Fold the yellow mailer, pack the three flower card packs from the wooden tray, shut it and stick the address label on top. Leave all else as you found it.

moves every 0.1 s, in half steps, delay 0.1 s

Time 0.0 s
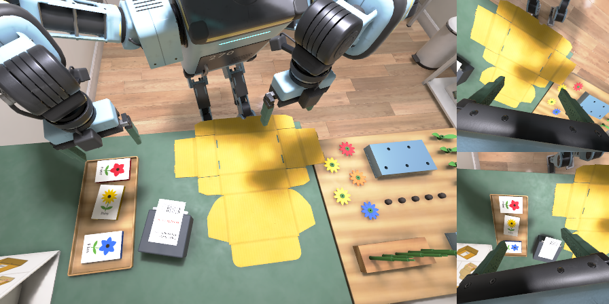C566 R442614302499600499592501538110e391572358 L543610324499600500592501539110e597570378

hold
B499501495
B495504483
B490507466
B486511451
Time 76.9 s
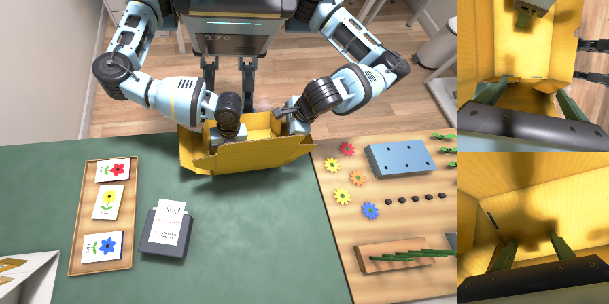C566 R511675324503598478599500516065e435616355 L552658340477597511500489599094e629623374

L495522481497484498482e497500498
L496528479492482497500
L495530481485486496483
L498534483478492496500
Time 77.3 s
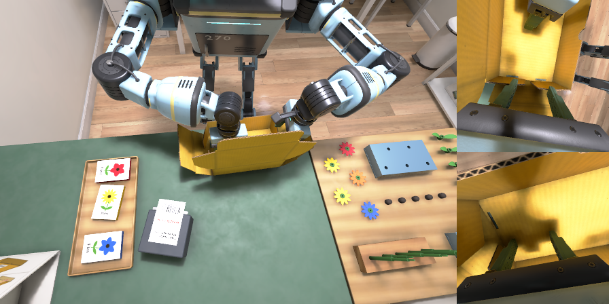C566 R511675324503598478599500516065e435616355 L552659337478597506492492599061e628623373

L501532486475498496500
L503530490485500496500
hold
hold
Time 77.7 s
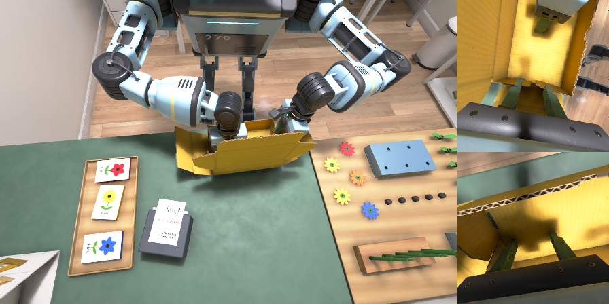C566 R511675324503597478599500516065e435616355 L551661334479597490488508599044e630624375

R498492499 L504530495502500497500
R496442499506502499477
R478394498514506495500
R459378501523510493460 L502530497
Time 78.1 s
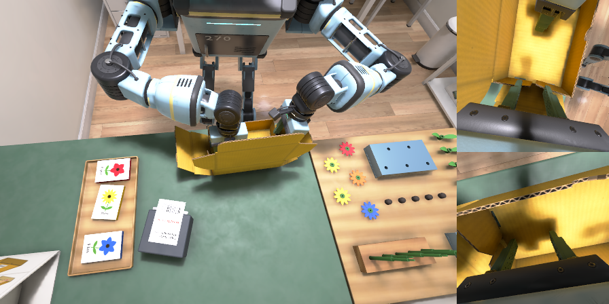C566 R511670324503598480599500516063e434613355 L551661334479597489488508599044e630623375

R444386500529512492471
R434400500529512492478
R413434491521512493500e433472524
R391470481509512495495
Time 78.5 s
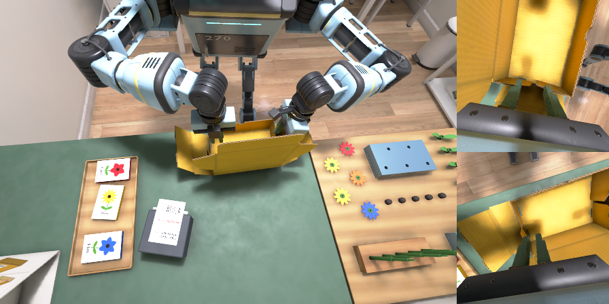C566 R500646325508600497599492507012e426604357 L551661334480597489488509599044e630623375

R376492477505512496500
R374500476504512495495
R388516479504510495500
R406536481504510495500
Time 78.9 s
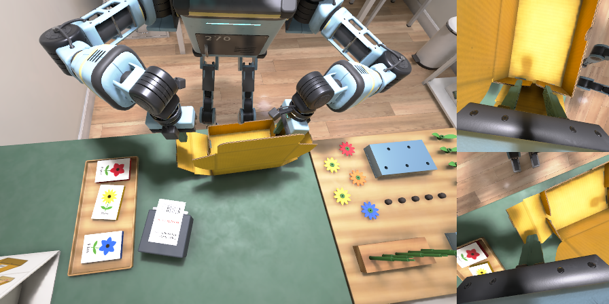C566 R474641322512599501599488497000e407603366 L551661334480597489488509599044e630624375

R449570488502506494500
R492590494502500494511
R534552501500494497500e508518493
R560492504498490499521
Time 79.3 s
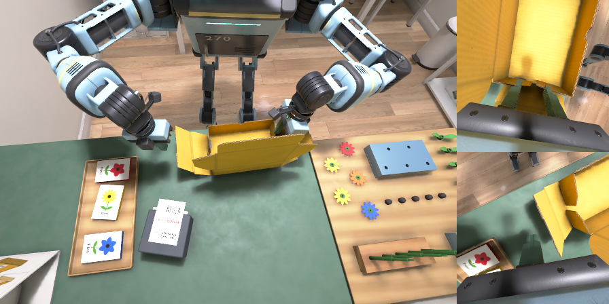C566 R462654320517599503598483493000e398611371 L551661334480597489488509599044e630624375

R574462506497488500500
R575464508497486500524
R575474508496480499500
R574486506496476499527
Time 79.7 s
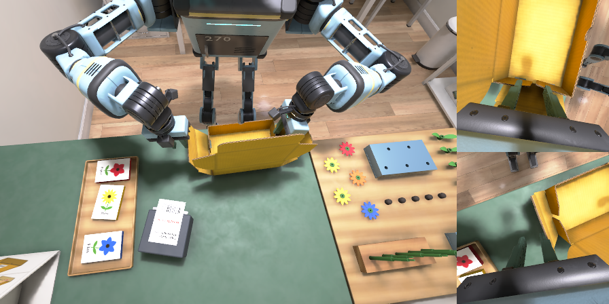C566 R476649322517599502599483502035e406608366 L551661334480597489488509599044e630624375

R566504503498482499500
R559520503494490498500
R550534498475496493500
R543542493457500487500
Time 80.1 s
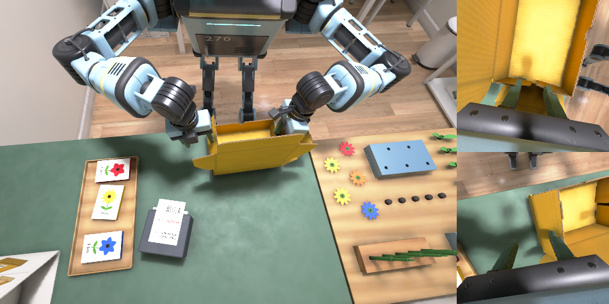C566 R490649323518598501597483515062e415608361 L551661334480597489488509599044e630624375

R536542490455500480500e467526517
R531542489460498479495
R529534489463500492500
R527534491464504505489
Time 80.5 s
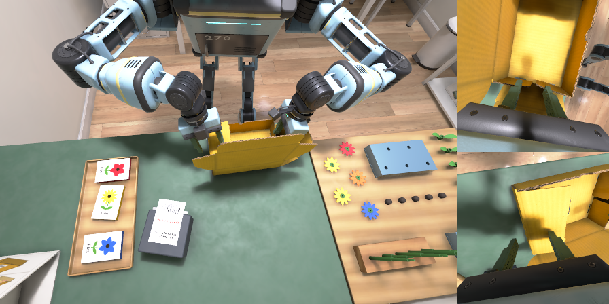C566 R498656322530591471594477523058e410614364 L551661334480597489488509599044e630623375

R517540488461512515500
R498552486460518522491
R491556488468516521500
R493556492482512514490
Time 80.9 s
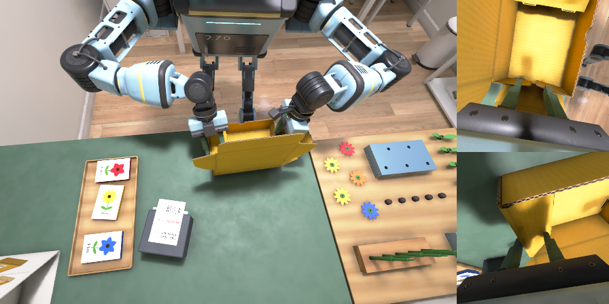C566 R501663321519581444598492521038e414617362 L551661334480597489488509599044e630623375

R486536492491508508482
R486520495498502503478
R488510496
R488508496
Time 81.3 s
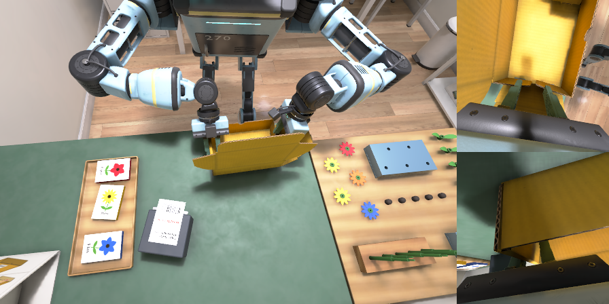C566 R499668320512575435599499516021e416620361 L551661334480597489488509599044e630623375

R491504495
R497502498
hold
hold
